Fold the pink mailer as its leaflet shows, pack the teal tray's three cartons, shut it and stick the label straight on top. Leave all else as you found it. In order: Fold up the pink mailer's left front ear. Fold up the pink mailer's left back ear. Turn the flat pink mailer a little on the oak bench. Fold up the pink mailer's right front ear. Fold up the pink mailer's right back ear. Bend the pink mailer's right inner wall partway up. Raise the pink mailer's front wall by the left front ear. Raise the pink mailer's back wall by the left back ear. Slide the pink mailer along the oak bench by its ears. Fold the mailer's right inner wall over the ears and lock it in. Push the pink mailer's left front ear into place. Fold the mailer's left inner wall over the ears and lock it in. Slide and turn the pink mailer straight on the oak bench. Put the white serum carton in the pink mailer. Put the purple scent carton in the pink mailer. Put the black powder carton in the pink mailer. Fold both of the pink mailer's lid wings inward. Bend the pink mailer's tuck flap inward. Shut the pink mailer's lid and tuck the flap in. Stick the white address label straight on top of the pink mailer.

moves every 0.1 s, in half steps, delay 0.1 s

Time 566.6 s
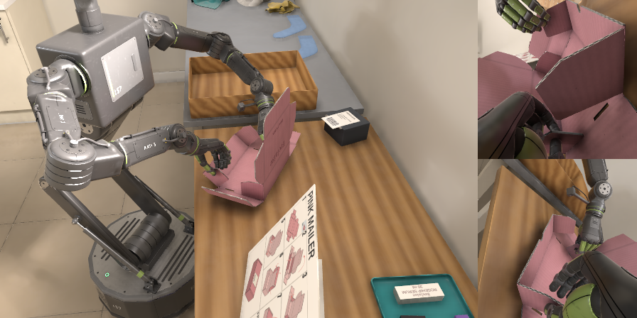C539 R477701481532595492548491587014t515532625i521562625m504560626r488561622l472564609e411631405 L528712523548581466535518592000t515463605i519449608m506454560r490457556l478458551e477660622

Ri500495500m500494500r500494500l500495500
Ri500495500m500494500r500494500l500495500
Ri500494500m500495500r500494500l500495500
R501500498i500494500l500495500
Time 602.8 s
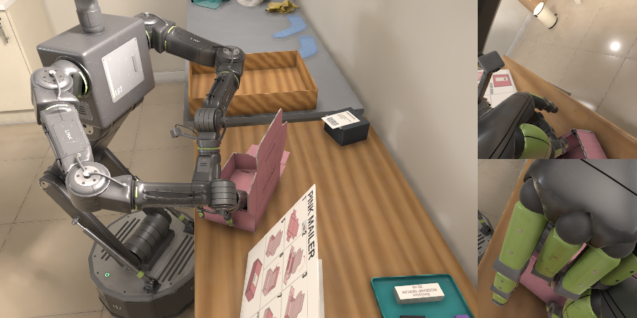C539 R490714440500600499529500596006t515536623i521558623m504557623r488558621l473560609e414652411 L475699447520598504529491595018t515460624i521399625m504455621r487436622l473438610e490641541

R499498502500500500500
R499498502
Rm500498500l500499500 L501520510
Rt501504499m500499500 L501506510
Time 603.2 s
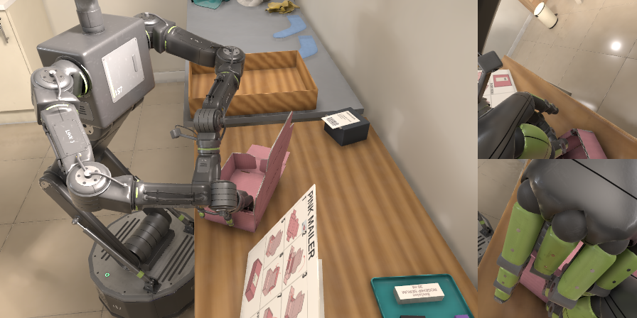C539 R490714440500600500529500596006t515536623i521558624m504558624r488558621l473559609e414652411 L475699447520598503529491595017t515460624i521401626m505456621r487429622l474430609e490641541

Ri499495498 L501490510e503486502
Rt501505499 L500476507
L500464504t500495498i500501500m500499501
Ri500496499 L498472503t500495498
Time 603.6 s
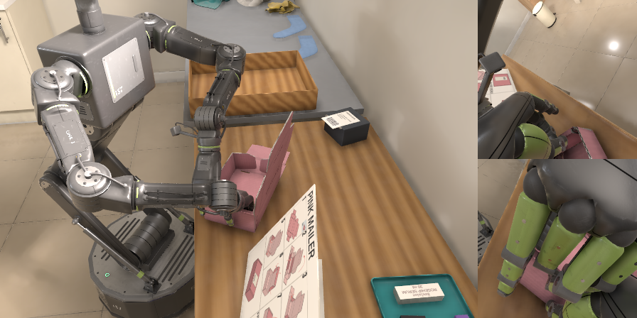C539 R490714440500600500529500596006t515536623i520557624m504557624r488558621l473558609e414652411 L476697448520598505529489595014t516456623i521401626m504452624r487429622l473428609e490639542

Rl500499500 Lt499501501i500500499m500498501r500505500l499505500
Ri500495499 L499496502i501501499l500505500
Rm500499500 Li501502499r500505500l500505500
Li500503500m500499500r500505500l500505500
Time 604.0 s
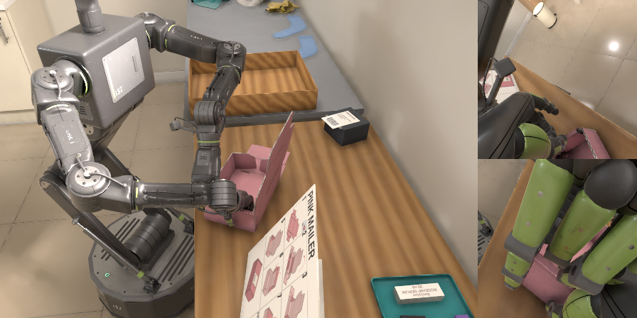C539 R490714440500600500529500596006t515536623i521557624m504557624r488558621l473557609e414651411 L476694448519598505529489595014t516455624i521403626m504451625r487433622l472432609e490637542

Rt500506499m500498500 Li500504500r500505500l500505500
Li500504500r500505500l500505500
Rl499499500 Li500504499r500505500l500505500
R499498502 Li500504499r500505500l500505500
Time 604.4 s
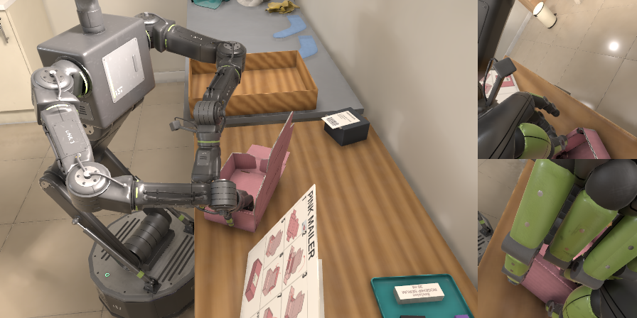C539 R490714440500600500529500596005t515536624i521557624m504556625r488558621l473557609e414651411 L476694448519598505529489595012t516456624i521408626m504450625r487439622l473438609e490637542

Rt501507498i500494498m500497499l500498500 Li500505500r500506500l500505500
Lt499503500i500507500r500506500l500505500
Li500507500r500505500l500505500
Li500506500l500503500
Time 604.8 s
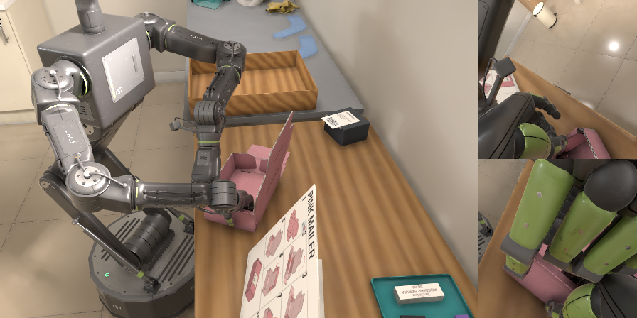C539 R490714440500600500529500596005t515536624i521557624m504556625r488558621l473555609e414651411 L476694448519598505529489595009t516456624i521414625m504450625r487446622l473444609e490637542

Li500506500
Rt502518493i499489496m501494497r500499500 Lt499502500i500505500
R496498502t504531485i499482492m501491495r500497499 L500498504i500505500
Rt504535482i499479490m501489494 Lt499502500i500505500
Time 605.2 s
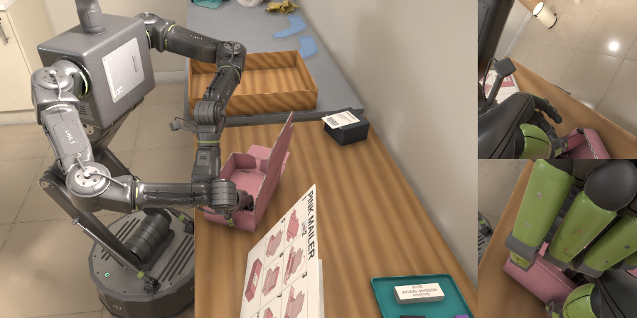C539 R490714440500600500529500596004t515537624i521557624m504556625r488558621l473555609e414651411 L476694448519598505529489595008t516459624i521422625m504450625r487449622l473447609e490637542

R498498503r500497499 Lt500502500
Li500504500
Rm501489494 Lt500502500i500504500
Li500504500
